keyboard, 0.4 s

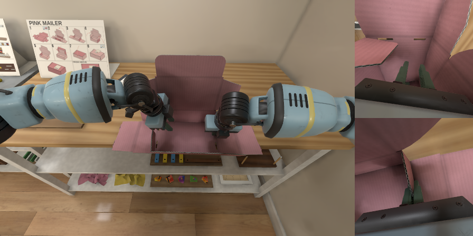R 149 450 344, 1 93 36, 100 0 -4, 2. L -28 411 354, 35 91 25, 14 -31 94, 29. Base. Head 0 47. Camera 468, 0 73 68, 100 0 0

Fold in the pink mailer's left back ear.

R> x2 L> a96 f1 w7 i8 e20 j12 z10
